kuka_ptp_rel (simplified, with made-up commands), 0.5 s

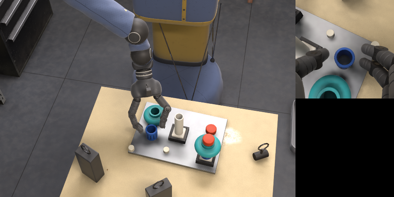R joints 122 23 -125 123 -47 -25 -104, 777 12 81, 61 21 -76, 32 -95 -1, 59, tips 0 -42 176, 15 40 178, -15 40 178. Torso joints 459. Base. Camera 1621 224 1404, -58 -15 -80, -19 98 -5

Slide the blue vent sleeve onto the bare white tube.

PTP_REL {A1 -2.58, A2 -0.71, A3 -1.47, A4 -0.32, A5 1.56, A6 -3.09, A7 -0.45}
GRIP(49.3)
SET_thumb({thumb_x 0.0, thumb_y 5.6, thumb_z 0.1})
SET_index({index_x 0.0, index_y -4.9, index_z 0.2})
SET_middle({middle_x 0.0, middle_y -4.9, middle_z 0.2})
SET_torso({t1 1.3})
